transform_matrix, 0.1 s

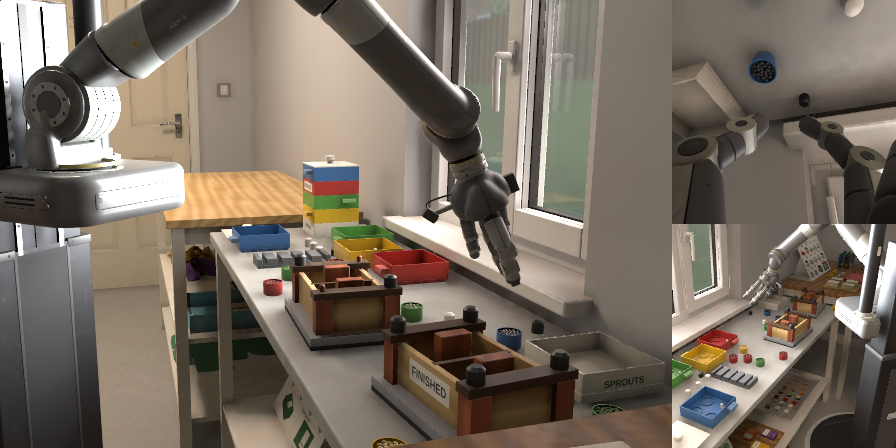R 701 339 890, 34 17 -92, -45 89 0, 32, tips 0 -29 176, 30 123 158, 0 26 178, -30 125 157. Base. Camera 957 -800 1176, -45 87 -18, 89 46 0
matrix: -0.826 -0.450 0.339 0.701 -0.416 0.893 0.173 0.339 -0.381 0.002 -0.925 0.890; gripper: 0.032; thumb: 0.000 -0.029 0.176; index: 0.030 0.123 0.158; middle: 0.000 0.026 0.178; ring: -0.030 0.125 0.157
base: 0.000 0.000 0.000

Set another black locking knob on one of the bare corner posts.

matrix: -0.630 -0.717 0.299 0.710 -0.641 0.697 0.320 0.374 -0.438 0.010 -0.899 0.886; index: 0.030 0.126 0.155; ring: -0.030 0.126 0.156
